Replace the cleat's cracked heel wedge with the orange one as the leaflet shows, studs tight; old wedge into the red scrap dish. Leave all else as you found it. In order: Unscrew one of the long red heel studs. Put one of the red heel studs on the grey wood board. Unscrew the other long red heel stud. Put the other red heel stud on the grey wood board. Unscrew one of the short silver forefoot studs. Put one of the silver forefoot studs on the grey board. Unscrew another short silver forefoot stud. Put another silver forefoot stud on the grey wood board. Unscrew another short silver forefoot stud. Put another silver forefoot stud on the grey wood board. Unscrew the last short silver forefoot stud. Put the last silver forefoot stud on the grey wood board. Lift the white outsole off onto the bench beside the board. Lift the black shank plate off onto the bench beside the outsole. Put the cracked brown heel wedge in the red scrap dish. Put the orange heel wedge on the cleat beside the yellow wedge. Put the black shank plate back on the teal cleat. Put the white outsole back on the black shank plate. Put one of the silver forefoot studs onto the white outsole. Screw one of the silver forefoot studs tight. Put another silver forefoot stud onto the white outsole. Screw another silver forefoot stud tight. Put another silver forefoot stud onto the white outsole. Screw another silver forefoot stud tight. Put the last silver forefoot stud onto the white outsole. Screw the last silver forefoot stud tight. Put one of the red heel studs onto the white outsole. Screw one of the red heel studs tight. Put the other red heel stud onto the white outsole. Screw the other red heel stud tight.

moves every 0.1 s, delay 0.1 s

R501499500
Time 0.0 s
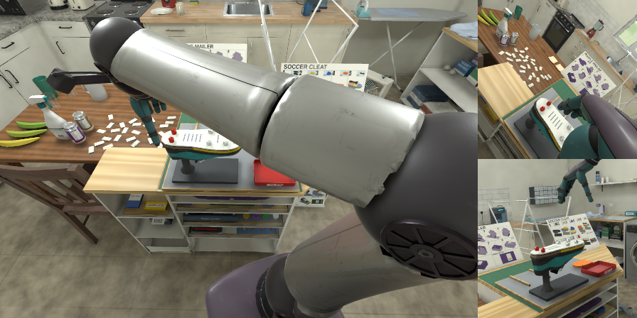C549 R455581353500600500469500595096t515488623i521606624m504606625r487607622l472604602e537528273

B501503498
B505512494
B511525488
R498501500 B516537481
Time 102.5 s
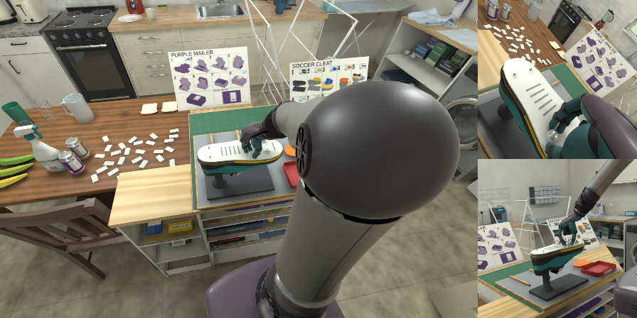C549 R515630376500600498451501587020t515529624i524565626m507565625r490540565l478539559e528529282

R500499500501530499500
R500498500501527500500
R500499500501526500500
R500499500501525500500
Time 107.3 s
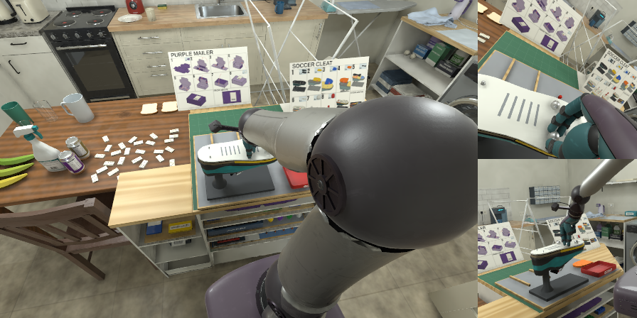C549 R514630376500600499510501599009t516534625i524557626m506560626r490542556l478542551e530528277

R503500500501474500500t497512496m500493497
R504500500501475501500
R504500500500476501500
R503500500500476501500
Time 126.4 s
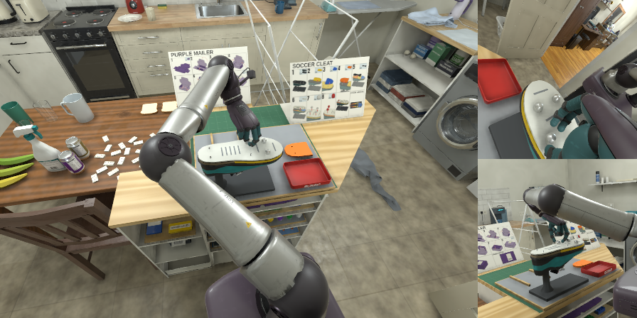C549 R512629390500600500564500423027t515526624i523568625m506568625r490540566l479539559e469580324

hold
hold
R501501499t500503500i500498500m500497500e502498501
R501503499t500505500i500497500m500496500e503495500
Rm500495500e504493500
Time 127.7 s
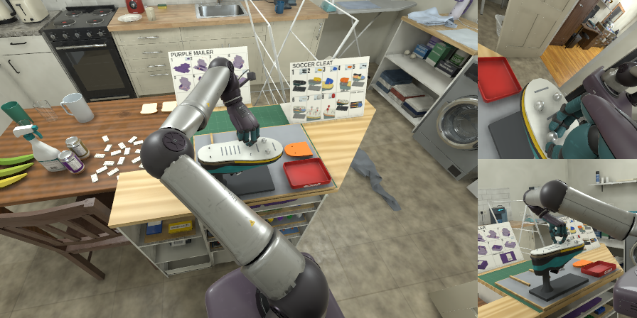C549 R512630390500600500565500424014t515530624i523560625m506558626r490540566l479539559e471576324

R501500500500471500500t500502499i500498499m500498499
R501500499500462500500t501508498i500496498m499495498r500500499l500500499
R501500499500454500500t501514496i499494497m499492497r500500497l500500497
R501499499501445500500t501516495i499492497m499492496l501500497
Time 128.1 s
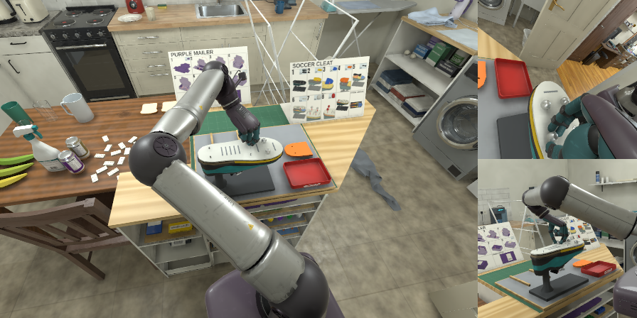C549 R512630390499600500587500451012t515531624i524558625m506558625r490540565l479539559e467571313

R502499499501438500500t500515496m500493497r500500497e498466443
R502499499501433500500t499514496r500500497l501501498
R502499499501431499500l501500498
R502499499501430499500r500500497l500500498
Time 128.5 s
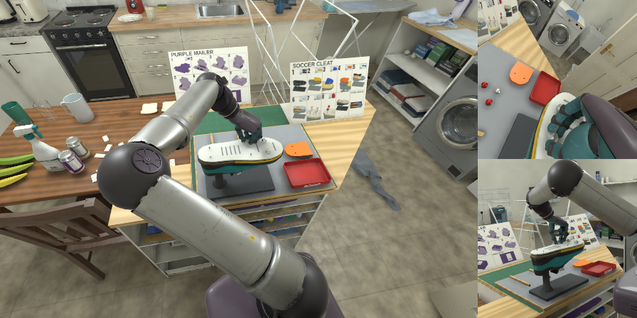C549 R512630390499600500600501508009t516532624i524557625m506557625r490540562l479539556e467562300

R502499499501430499500r500500497l500500498
R502500499501431500500
R502500499501433500500t498515495r500501498l500501498
R502500498501442500500
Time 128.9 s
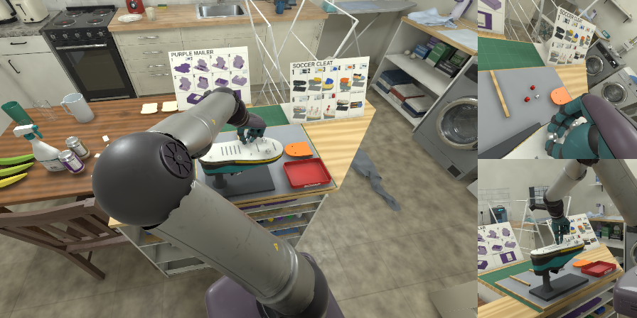C549 R513630391499600499566502575009t516532624i524557625m506557625r491540559l479540553e484544288

R501499498502452500500
R502499498502460500500r499501499l500501499
R502499498501463500500
R502499498501464500500
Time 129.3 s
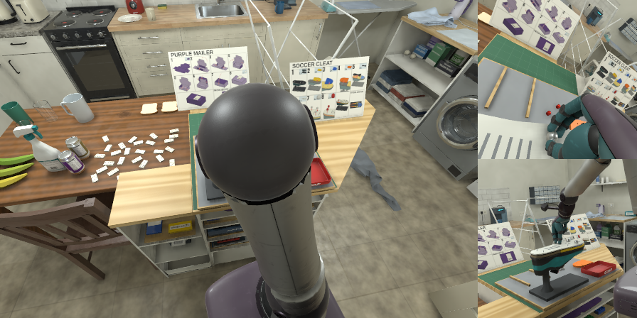C549 R512630391500600499513501599009t516532624i524557625m506557625r490541557l479541552e511532288

R502499498501464500500r500501499
R503499499501464501500
R503499499500461501500
R502499499500455501500
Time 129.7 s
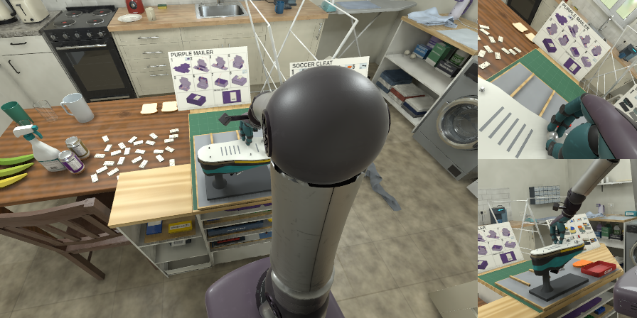C549 R512630390501600499473501596009t516533624i525557625m507558625r490542556l478541551e523530291

R502499500501447501500t498513496r500501499
R502499500501440502500
R502499500501435502500e509515550
R502499500500432502500
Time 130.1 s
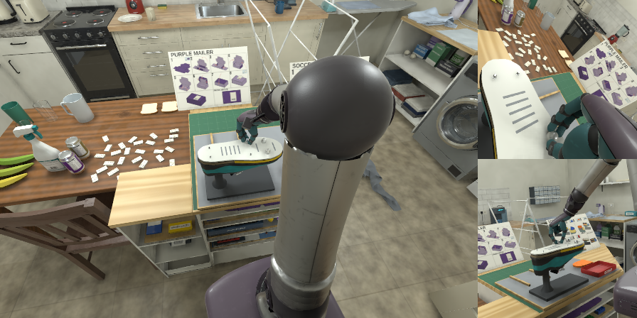C549 R512630390501600499427502568009t515533624i525557625m507558625r490543556l478541551e528532300

R502499500500431502500
R502499500500431502500
R502499500499431501500
R502499499499431501500
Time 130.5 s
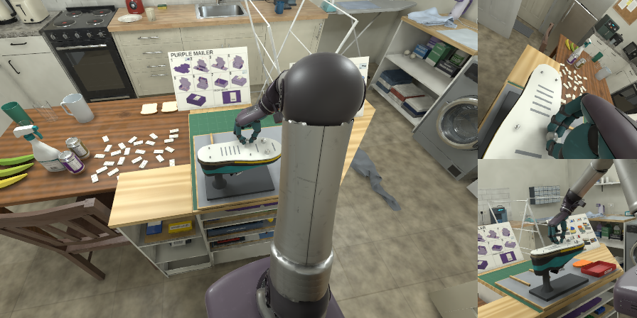C549 R512630390501600500400501498009t515533624i525557625m507558625r490543556l478541551e530539317

R502499499499431501500
R502499499499431501500e489529536
R502499500500433500500
R501499500499450500500
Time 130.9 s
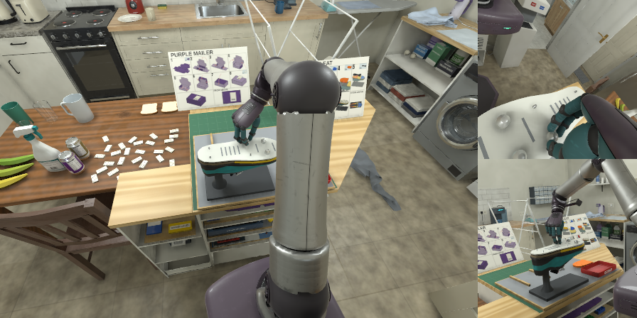C549 R512630390500600501430500429009t514533624i525557625m507558626r490543556l478541551e530548330

R501499500499471500500
hold
hold
hold
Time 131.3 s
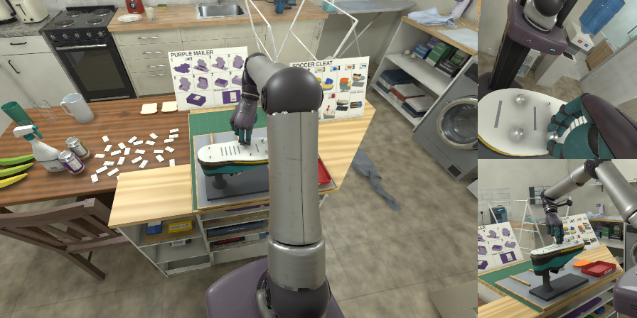C549 R512630390499600500466500406009t514534624i525557625m507558626r490543556l478541551e527552335

Rt501513496i497492497m499491496
R502499499t500507498i498496499m500495498
R502498499t500501500i500499500m500499500
R502497499500503500500t500498500i501502500m500502500
R502497499500508500500t500496500i501504500m500504500
R502498499500521500500t500496500
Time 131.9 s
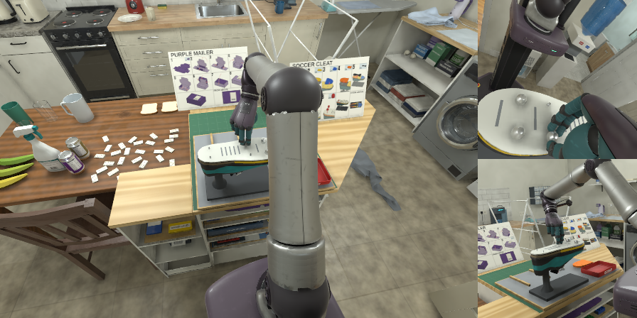C549 R512630390499600500466499406012t514532624i525559626m506560626r490543556l478541551e527552335

R501499498500539500500t500498500m500503500
R501499498500555500500
R500499498500565500500i500502500m500503500r500499501l500499501
R501499499500569500500i499502499m500502499r500499502l500499504e505473462
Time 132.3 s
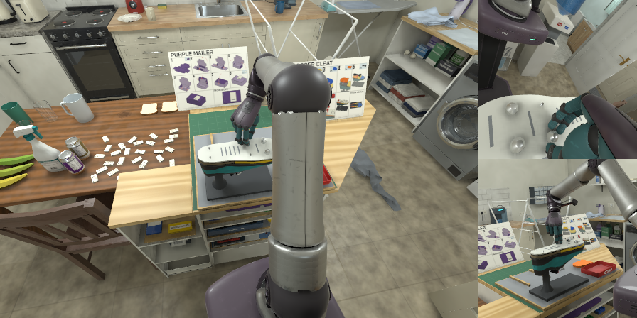C549 R512630390500600500436500423019t514529624i525562626m506564626r490543556l478541551e530549331

R500499499500571500500t501500500i499502500m500501499r500498506l500499503
R501499499500571501500r500499504l501499506
R501499499500571501500r500497504
R501499499500571501500r500498503l501499504
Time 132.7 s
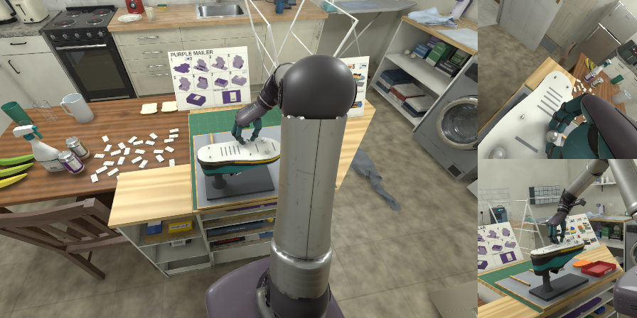C549 R512629390500600500400500490020t515529624i524564625m506565625r490541561l478540555e531540318

R501499499500571500500r500499503l500500502
R501499498501568500500r500500502
R501499498501560500500r500500502l500500501
R501499498501553499500r500501502
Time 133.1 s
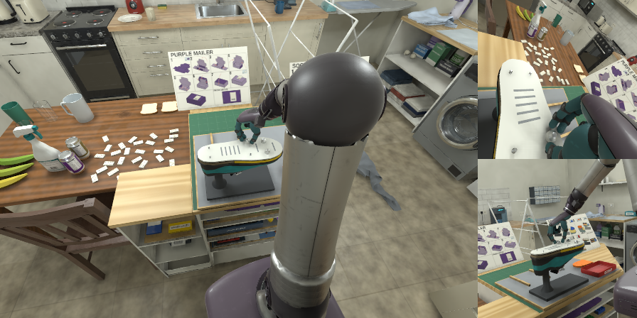C549 R512629391500600498423501564020t515529624i524564626m506565625r490539564l479539559e528532301

R501499499501547499500
R500499499501542499500
R499498500502539500500
R499499500501537500500e471501488
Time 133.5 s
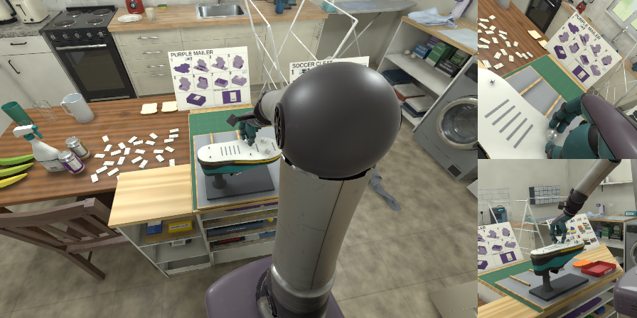C549 R513630390500600498469502595020t515529624i524564626m506565625r490540566l479539560e525530291

R499499500501537500500
R499499500501539499500
R500498500501541499500
R500497500501544499500
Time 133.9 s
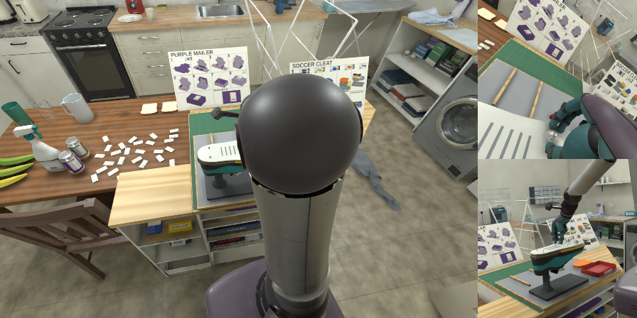C549 R512630390499600499511502599020t515529624i524564626m506565625r490540566l479539560e514531288

R501497500500552499500e418532499
R501497500500561499500
R500498500500567498500
R499498499500570498500
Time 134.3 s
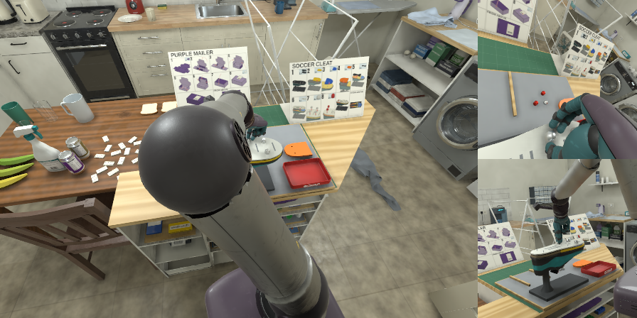C549 R513630391498600499562502579020t515529624i524564625m506565625r490540566l479539560e491539288

R499500499500570499500t500499500
R500501499499571499500
R501501499499571500500
R501502499498571500500
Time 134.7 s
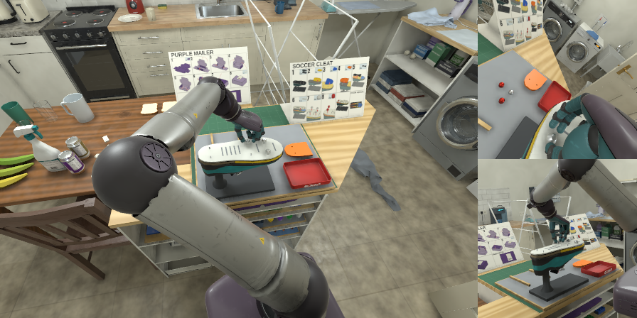C549 R513629391499600501599500512021t515529624i524564625m506565625r490540566l479539560e471557299

R501502498498571501500
R501501498498565501500
R501501498498546501500
R501500498498525501500
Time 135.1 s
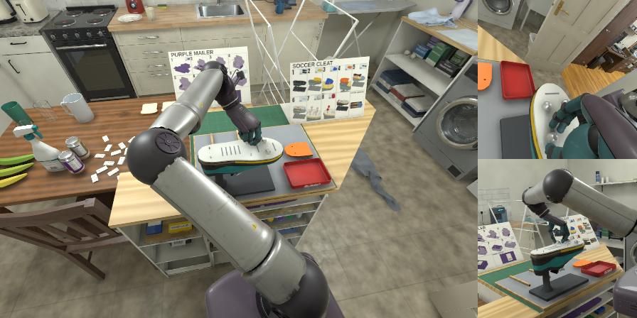C549 R513629390500600501579501438021t515528624i524564625m506565625r490540566l479539560e471570318

R500500498
hold
hold
Ri500498500m500499500
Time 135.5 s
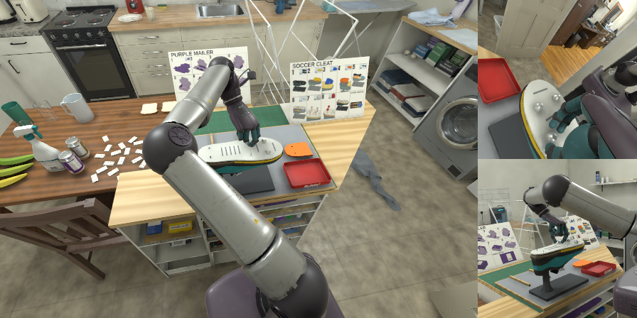C549 R512629390500600500563500423021t515528624i524564625m506565625r490540566l479539560e473573324

R502501500t500504500i500494500m500495500
R502502500
Ri500494499m500495500
Rt500499500i500494500m500495500
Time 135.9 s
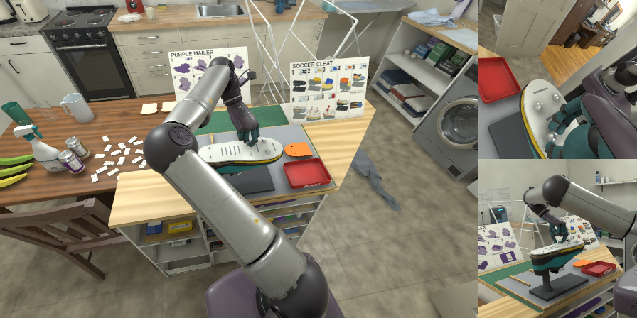C549 R512630390500600500563500423015t515531624i524560626m506562625r490540566l479539560e474573324

Rm500495500
R501500500500498500500t500502500i499500500m500499500
R501500500500493500500t501508498i499499498m500499498r500500499l500500498
R501500500500486500500t501512497i498498498m500497498r500500497l501500497
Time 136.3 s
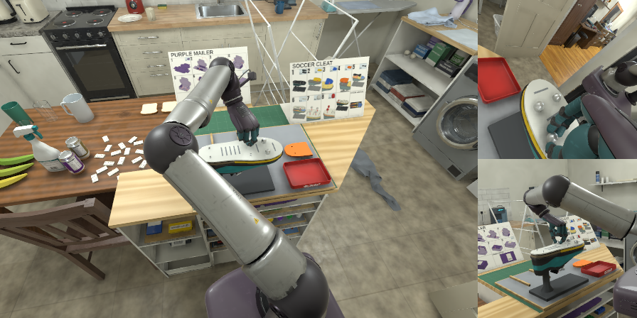C549 R512630390500600500564500423012t515530624i524556626m506558626r490540566l479539560e473573324

R501500500501468500500t501509498
R501500499501451501500i499495499m500495498r500500497l501501497
R501499499501438500500t500508498r500500497
R501499499500432500500t500509497m500494497l500500498
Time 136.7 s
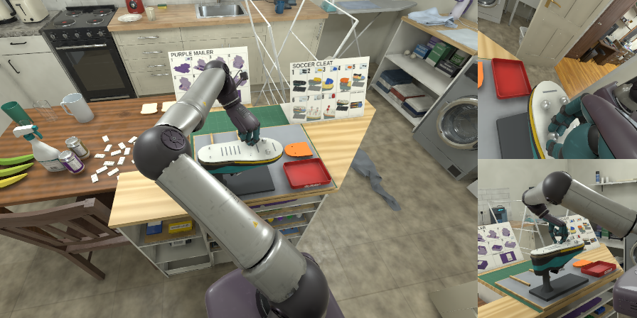C549 R512630391499600500588501452011t516533624i523557625m506559625r490540562l479540556e470567312

R501500499500430499500t500510497r500500497l500500498
R501500499500429499500m499495498l500500498
R501500499501429499500i499496498r500500497l500501498
R501500498501429499500
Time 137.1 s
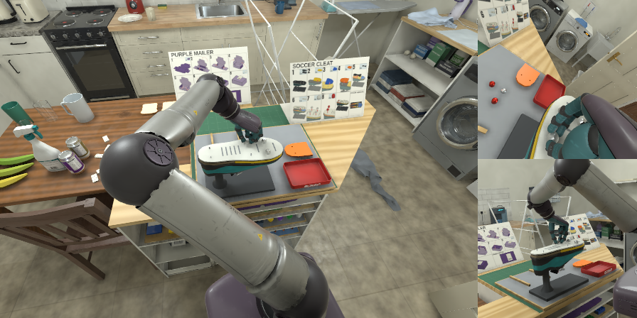C549 R512630391499600499598501518010t516532624i524556625m506559625r491540560l479540554e473556299

R501500498501429500500
R501501498501431500500t499510497r499501499l500501498
R502500498501440500500
R501500498502451500500
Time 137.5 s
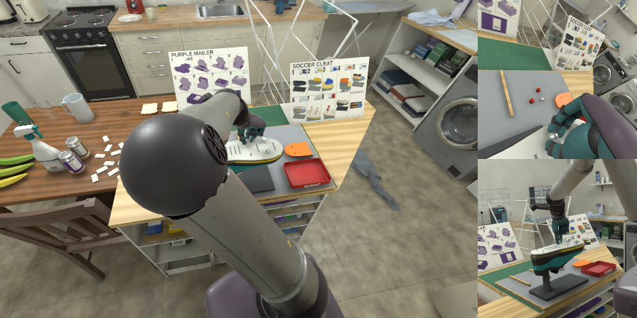C549 R512630391499600498557502582010t516532624i524557625m506558624r490540558l479541552e493538288

R502499498502459500500t498510497m500497499r500501499
R502499498501463501500
R502499498501465501500
R503499499501466501500r500502499
